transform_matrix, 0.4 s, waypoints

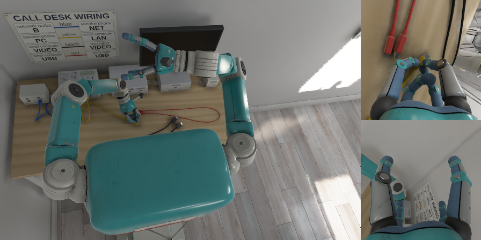R 305 51 630, 27 96 -7, 96 -27 -4, 126, tips 0 -73 123, 72 0 123, 0 72 123, -72 0 123. L 397 32 22, -50 -30 -81, -27 -84 47, 0, tips 0 14 123, 13 0 123, 0 17 79, -5 0 123. Base. Camera -165 91 1196, 40 -22 -89, -21 -97 15
right matrix: 0.059 0.962 0.265 0.305 0.056 -0.268 0.962 0.051 0.997 -0.042 -0.070 0.630; gripper: 0.126; thumb: 0.000 -0.073 0.123; index: 0.072 0.000 0.123; middle: 0.000 0.072 0.123; ring: -0.072 0.000 0.123
left matrix: 0.823 -0.265 -0.502 0.397 -0.453 -0.840 -0.300 0.032 -0.342 0.474 -0.812 0.022; gripper: 0.000; thumb: 0.000 0.014 0.123; index: 0.013 0.000 0.123; middle: 0.000 0.017 0.079; ring: -0.005 0.000 0.123
base: 0.000 0.000 0.000

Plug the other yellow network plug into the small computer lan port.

right matrix: 0.060 0.962 0.265 0.305 0.056 -0.268 0.962 0.051 0.997 -0.043 -0.070 0.630
left matrix: 0.826 -0.379 -0.416 0.396 -0.449 -0.890 -0.081 0.031 -0.340 0.254 -0.906 0.020; thumb: 0.000 0.013 0.123; index: 0.013 0.000 0.124; ring: -0.004 0.000 0.120
